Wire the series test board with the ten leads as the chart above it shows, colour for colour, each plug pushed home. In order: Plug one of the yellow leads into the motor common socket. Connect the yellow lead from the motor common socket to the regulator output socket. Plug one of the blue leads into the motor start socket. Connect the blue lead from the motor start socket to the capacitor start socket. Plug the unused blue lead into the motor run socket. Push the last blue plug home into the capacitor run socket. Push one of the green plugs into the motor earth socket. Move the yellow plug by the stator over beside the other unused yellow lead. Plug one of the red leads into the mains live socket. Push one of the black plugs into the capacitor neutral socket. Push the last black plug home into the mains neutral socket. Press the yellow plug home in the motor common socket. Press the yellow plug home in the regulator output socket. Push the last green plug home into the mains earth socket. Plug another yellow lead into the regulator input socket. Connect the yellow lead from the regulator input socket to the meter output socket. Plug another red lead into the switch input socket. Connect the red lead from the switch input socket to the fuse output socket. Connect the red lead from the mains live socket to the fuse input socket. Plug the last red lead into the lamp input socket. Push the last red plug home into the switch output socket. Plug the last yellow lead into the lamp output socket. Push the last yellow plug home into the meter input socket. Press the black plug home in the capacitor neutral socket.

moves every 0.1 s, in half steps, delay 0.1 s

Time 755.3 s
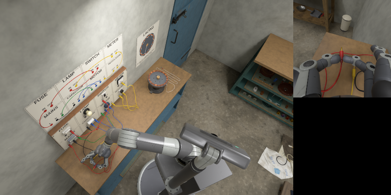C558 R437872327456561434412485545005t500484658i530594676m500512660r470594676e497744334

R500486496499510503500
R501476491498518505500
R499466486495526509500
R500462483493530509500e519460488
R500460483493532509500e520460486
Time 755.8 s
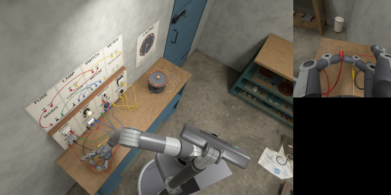C558 R436866325443556440421483559005t500484658i530594676m500512660r470594676e500738334

R498458484493534509500m500487493e520460486
R496456484494534511500m500488494e521462488
R493456488496534512500m500487493e521466481
R491456488496534512500t500510494m500485491e520470475
R490458487496536512500t500509495m500487493e519472471
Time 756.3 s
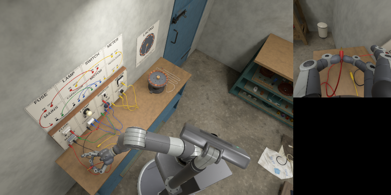C558 R434854321421547460446480582005t500484658i530594676m500512661r470594676e506727329

R487458490496536512500t500510494m500485491e520474469
R486456492498536512500t500512492m500482489e521476466
R484458498499536509500t500513491m500480487e523476461
R482458503498536507500t500515490m500478485e524476458
R480460508500536504500t500516489m500476483
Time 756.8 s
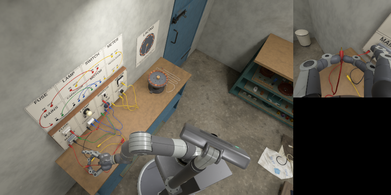C558 R430842320408538488479479595005t500484658i530594676m500512661r470594676e512719320

R478460511501538504500
R478460511501538502500
R478460511500538500500m500476484
R478460511502538499500
R478460509503538497500
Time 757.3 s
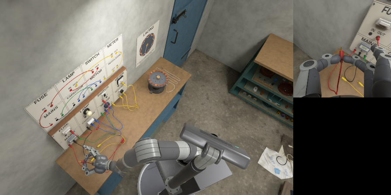C558 R425831324409537521513479597005t500484658i530594676m500512661r470594676e520713310

R477460511502538495500
R481464516502536495500
R484466526503536492500
R492472540505534490500
R496480551505532490500
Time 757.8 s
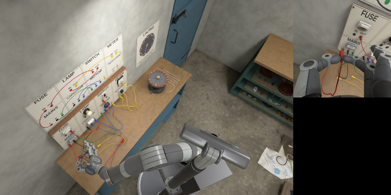C558 R421821330424541550544475586005t500484658i530594676m500512661r470594676e526710302

R487492561505526490500t500515490m500478485
R473500562504520488500m500477485
R454508563503512490500
R443516557502506493500
R442516550t500514491m500479487
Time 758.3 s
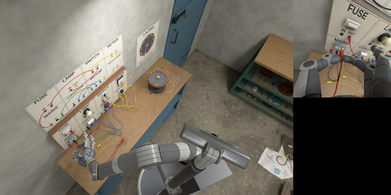C558 R413822347439546565556467576005t500484658i530594676m500512661r470594676e521714305

R446512543501500497500t500515490m500477485e467534515
R454508535t500516489m500476484
R462506528
R473504519
R485502512
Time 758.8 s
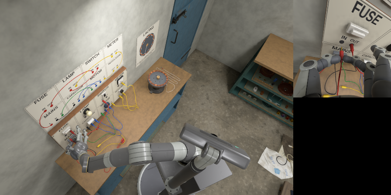C558 R400825357441547566556465575005t500484658i530594676m500512661r470594676e512722310

R493500505t500515490m500478485
Rt500511493i500498501m500483490r500497501
Rt500508495i500496502m500488494r500496502
Ri500498501r500498501
Ri500501500r500501500
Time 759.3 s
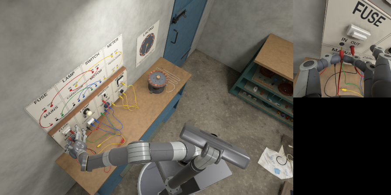C558 R399825358441547566556465575005t500484658i530592677m500512661r470592677e511724311

Rr500502499
R500500500
R497500503
R494500507
R492500507
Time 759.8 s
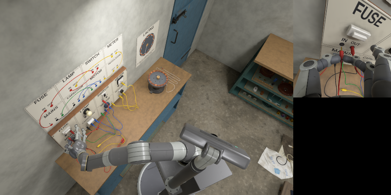C558 R398825358441547566556465575005t500484658i530594677m500512661r470593677e510724311

R492500507
R492500507
R494500507
R493500505
R495498504502498506500
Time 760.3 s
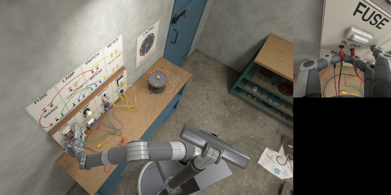C558 R396825360441547566556465575005t500484658i530594677m500512661r470593677e509725312

R498498501510494515500
R501498497517490521500i500501499m500487492r500501500
R502496499517488521500m500488493
R500496500517490521500
R500496500518490523500
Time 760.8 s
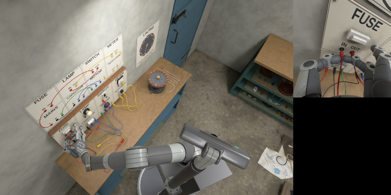C558 R395824360430530565556466576005t500484658i530594676m500512661r470594676e509729306

R500496500518488523500
R498496501516488524500
R500498500512492519500m500487492
hold
Ri500500501m500488493
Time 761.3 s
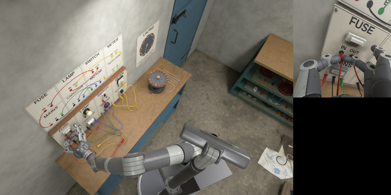C558 R395823360421507561555466576005t500484658i530594676m500512661r470594676e506738300

Rm500487493
Rm500488493
Ri500499500
R499500503
R493500505499500498500
R488498509499502496500m500487492
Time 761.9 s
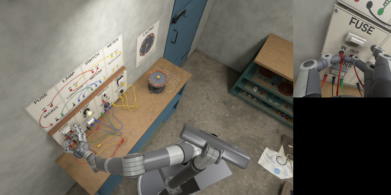C558 R395823360421507561555466576005t500484658i530594677m500512661r470594676e505738300

R485498512496502495500t500510494i500501500m500485491
R484500513495502493500t500511493m500482489
R484498513495504493500t500513492m500480487
R482498515496504495500t500514492m500477486
R484498515t500515491m500475484
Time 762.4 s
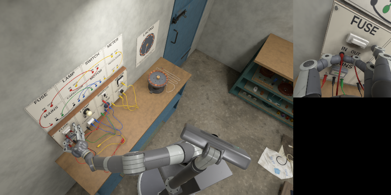C558 R393823361423513562555466576005t500484657i530595676m500513660r470594676e505737303

hold
hold
hold
hold
hold
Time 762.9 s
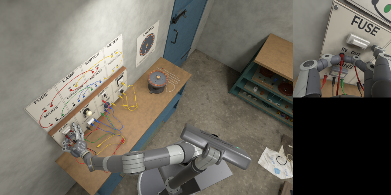C558 R392823362424514563556466575005t500484657i530596676m500513660r470594676e505737303

R494500507t500511493m500480488
R499500503t500504498m500493497
R501500502t500499500m500501500
R501500502t500498500m500502500
R506502500497498497500t500496500m500504500
R513502495
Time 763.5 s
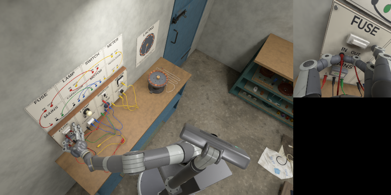C558 R392823362424514563556466575007t500483657i530595676m500513661r470594676e505737303

R518502491499500498500i500501500
R517504489499500498500i500502499m500502500r500502499
Rt500501500i500515491r500515492
R504500499i500517490r500517491
Ri500518488m500500499r500516490
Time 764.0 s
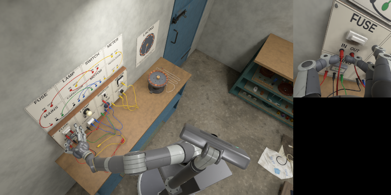C558 R396824360424516563555466576014t500480657i530600674m500517661r470598675e507734302

Ri500516489r500516489
Ri500511491r500513490
Ri500507494r500509493
Rt500499500r500503497
Rt500505500m500495500r500503497
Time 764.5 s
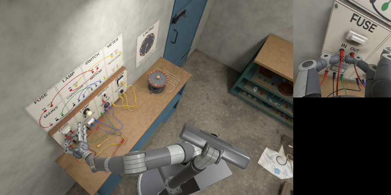C558 R396824360424516563555466576013t500481657i530620661m500517660r470622660e507734302

hold
Rm500495500
Rt500504500m500495500
Rt500503500m500495500
Rt500503500m500495500
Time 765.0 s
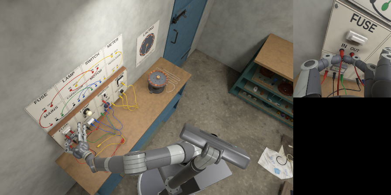C558 R396824359424516563555466576002t500486658i530620661m500511660r470621660e507734302

Rt500502499m500496498
Rt500508495i500501499m500486492r500501499
R495500504t500514491i500497502m500478485r500497503
R490500506t500516489i500494505m500475482r500493505
R484498513i500494504r500492506
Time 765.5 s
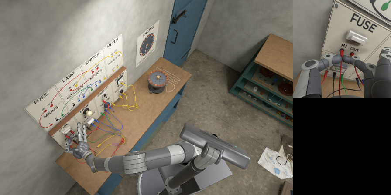C558 R396824359424516563555466576000t500487658i530617663m500510661r470619662e507734302

R479498517i500496503r500492506
R479500519t500515490i500496502r500492505
R486498514i500494504m500474483r500494504
hold
Ri500494503r500495503
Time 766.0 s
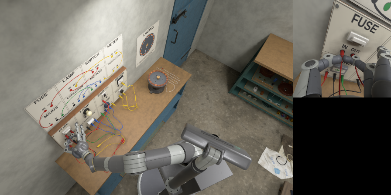C558 R394824360424517562555466576000t500487658i530608670m500511660r470607671e506735302

Ri500497502r500496502
Ri500497501
Ri500497502r500498501
Ri500498501r500497502
Ri500497501
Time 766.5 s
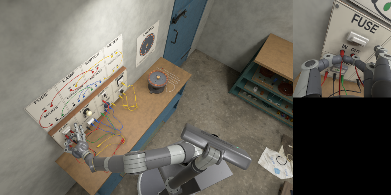C558 R394824360424517562555466576000t500487658i530602673m500511660r470602673e506735303

Ri500499500m500475484r500498501
R488498513t500510494i500506496m500482489r500505497
R490498513t500499498i500516490m500497496r500517489
R495498509t500492500i500520486m500508500r500517488
R500500504t500491501i500516489m500510501r500513491
